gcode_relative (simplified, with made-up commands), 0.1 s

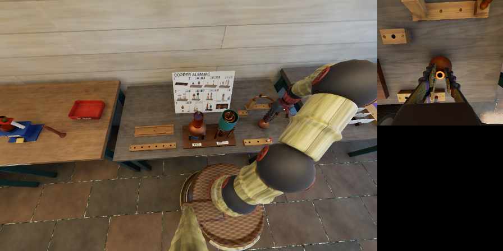R 465 -390 96, 0 0 -100, 0 -100 0, 21. Base. Camera 40 182 873, 47 -3 -88, -6 -100 0

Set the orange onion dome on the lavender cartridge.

G91 G1 X0.0 Y0.0 Z5.3 A0.0 B0.0 C0.0 S13.6
